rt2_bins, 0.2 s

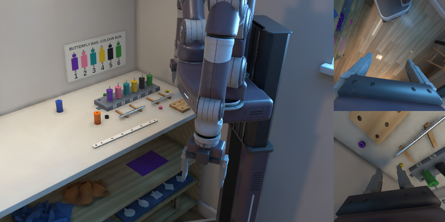R 17 -572 900, -2 -24 -97, 100 2 -2, 41. L 181 402 1039, 0 -1 -100, -87 50 0, 94. Base. Camera 471 1184 1704, -19 -85 -48, -98 20 4

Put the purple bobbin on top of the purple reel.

0 116 136 125 122 125 99 143 128 128 128 128 128 128 0 128 128 128
